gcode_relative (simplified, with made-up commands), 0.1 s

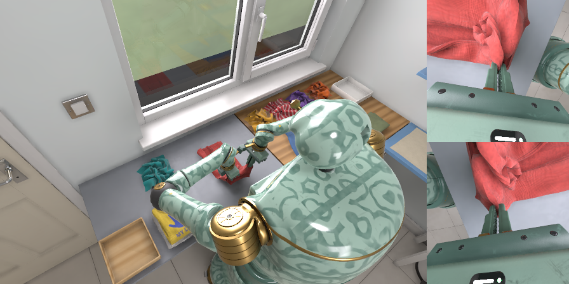R 351 -124 102, -2 21 -98, 100 2 -2, 6. L 347 -1 102, -2 -20 -98, -100 -1 2, 5. Base. Camera -38 389 1049, 50 -36 -79, -54 -84 5

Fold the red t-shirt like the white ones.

T1 G91 G1 X12.9 Y1.1 Z6.4 A-0.1 B0.6 C0.3 S4.7
T2 G91 G1 X13.0 Y0.2 Z5.1 A-0.1 B0.2 C0.2 S0.0
